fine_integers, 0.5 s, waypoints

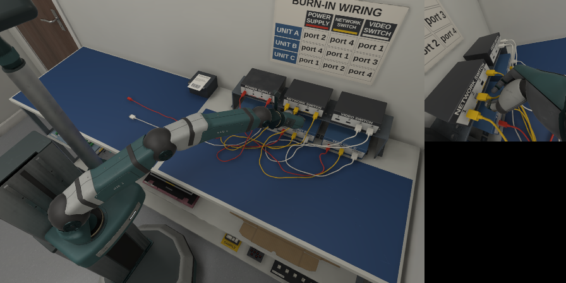R 491 751 1017, -19 82 -53, 96 4 -27, 11, tips 14 28 124, 15 65 125, 7 44 74. Base. Camera 655 -17 1819, -39 49 -78, 85 52 -10
49115,75124,101739,-16272,-14737,-5960,1106,1441,2829,12440,1516,6485,12524,661,4386,7385,0,0,0

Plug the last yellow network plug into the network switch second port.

48826,75174,101680,-16270,-14738,-5963,0,1504,3632,12440,1558,5747,12533,658,4341,7377,-1,0,3
